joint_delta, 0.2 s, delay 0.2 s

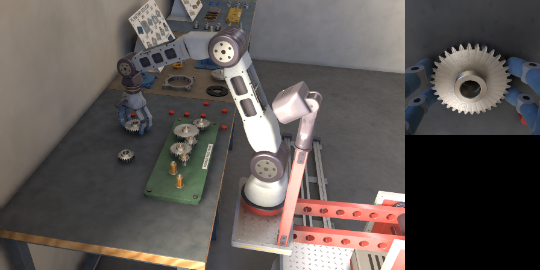R joints 11 20 96 0 64 13, 847 -105 21, 0 0 -100, 91 -42 0, 75, tips 19 -47 147, 18 43 147, -18 44 147, -18 -47 147. Torso joints 185. Base. Camera 403 1109 826, 12 -82 -55, -99 -17 3

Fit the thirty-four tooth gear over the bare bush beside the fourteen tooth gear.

R495481490500530501484t500530495i500456487m500456487r500548487 B500500500
